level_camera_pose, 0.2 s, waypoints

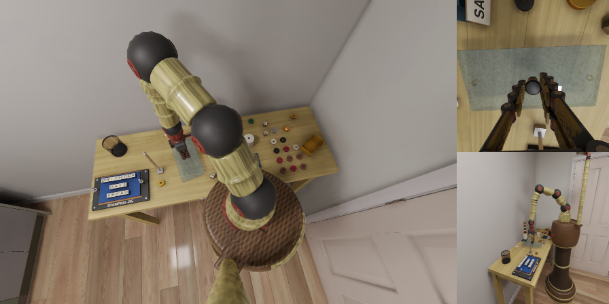R -240 993 463, 1 100 -1, 39 -2 -92, 26. Camera 1070, 0 90 43, 100 0 0
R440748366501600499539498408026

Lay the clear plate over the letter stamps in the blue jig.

R440734366501600499540498408017
